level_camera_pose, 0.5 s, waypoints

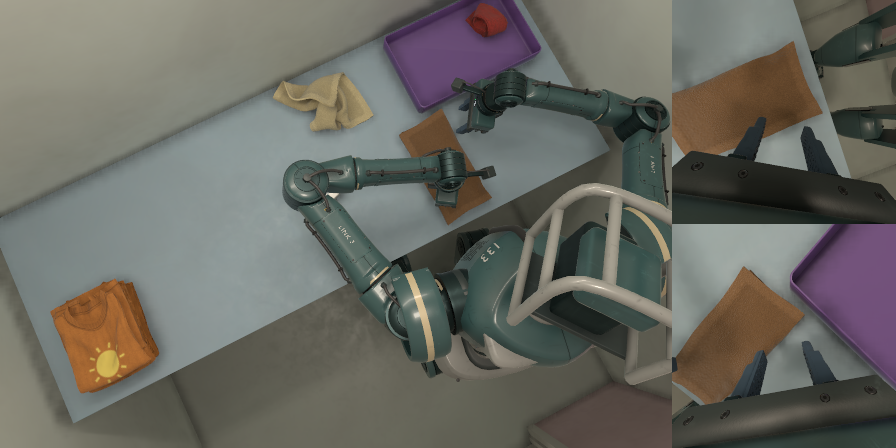R 324 1180 424, -21 98 4, 14 -1 99, 50. L 278 1180 240, 19 98 -3, -14 0 -99, 50. Base. Camera 2061, 0 99 13, 100 0 0
R581795356479598504514499599050 L569795310519598497486500401050 B500500500

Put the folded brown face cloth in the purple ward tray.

R584805334481598491455499589050 L562806322525596512545500411050
